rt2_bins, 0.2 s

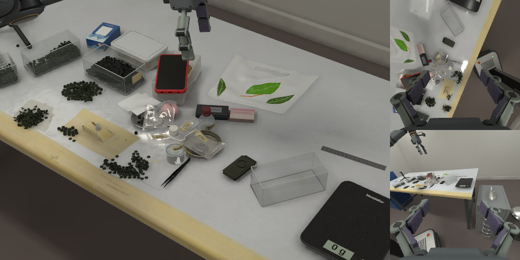R 485 -332 1023, 38 90 -20, 89 -41 -19, 106. L 493 420 1105, 14 -13 -98, -42 -90 6, 106. Camera 345 -672 1836, 9 75 -66, 99 -15 -2

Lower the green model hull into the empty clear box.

0 128 128 128 128 128 128 0 147 124 130 124 117 103 0
